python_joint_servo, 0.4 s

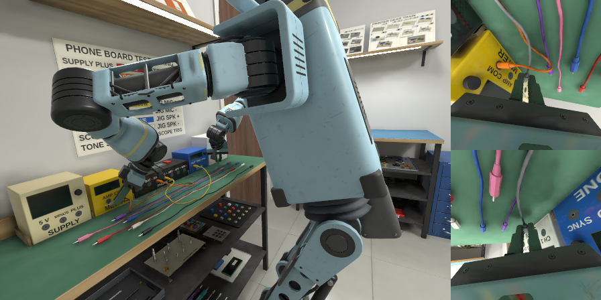R joints 107 28 -125 101 -128 84 -38, 510 -260 841, 36 -52 -78, 83 56 1, 11. L joints 102 43 -117 106 40 -83 140, 516 319 851, 43 47 -77, -83 54 -14, 11. Torso joints 467. Base. Camera -157 659 1143, 54 -81 -22, -84 -54 -6
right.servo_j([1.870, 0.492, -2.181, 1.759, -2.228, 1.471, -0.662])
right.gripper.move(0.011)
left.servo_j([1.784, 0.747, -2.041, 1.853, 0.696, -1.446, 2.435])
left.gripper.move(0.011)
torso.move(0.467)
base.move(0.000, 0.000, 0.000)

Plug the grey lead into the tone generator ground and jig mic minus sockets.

right.servo_j([1.959, 0.504, -2.206, 1.919, -2.309, 1.429, -0.786])
right.gripper.move(0.000)
left.servo_j([1.849, 0.640, -2.034, 1.964, 0.710, -1.475, 2.307])
left.gripper.move(0.000)
